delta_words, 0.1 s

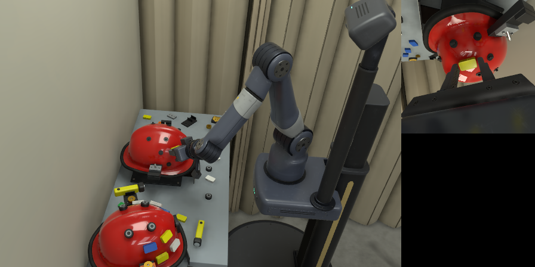R -38 948 1124, -46 58 67, -82 0 -57, 43. Base. Camera 1125, 3 61 79, 100 -5 0

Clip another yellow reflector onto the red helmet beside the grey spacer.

R right 10 down 1 near 27 tipnear 3 ccw 3 tipright 3 B500500500
